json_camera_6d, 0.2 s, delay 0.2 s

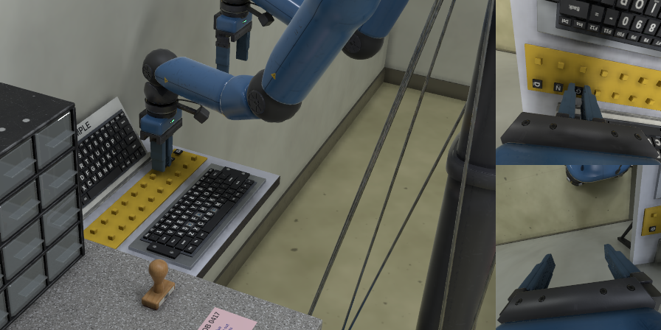R -36 -241 1940, -5 85 52, -42 45 -79, 94. L -185 -6 1773, -5 85 52, -41 46 -79, 16. Base. Camera 952, 5 -85 -52
{"right": {"position": [-0.036, -0.241, 1.940], "rotation": [0.906, 0.258, -0.335, -0.419, 0.455, -0.786], "gripper": 0.094}, "left": {"position": [-0.185, -0.006, 1.773], "rotation": [0.909, 0.256, -0.328, -0.413, 0.455, -0.789], "gripper": 0.016}, "base": [0.000, 0.000, 0.000]}

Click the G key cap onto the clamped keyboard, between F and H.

{"right": {"position": [-0.036, -0.241, 1.941], "rotation": [0.906, 0.258, -0.335, -0.419, 0.455, -0.786], "gripper": 0.094}, "left": {"position": [-0.184, -0.011, 1.766], "rotation": [0.909, 0.257, -0.327, -0.413, 0.455, -0.789], "gripper": 0.014}, "base": [0.000, 0.000, 0.000]}
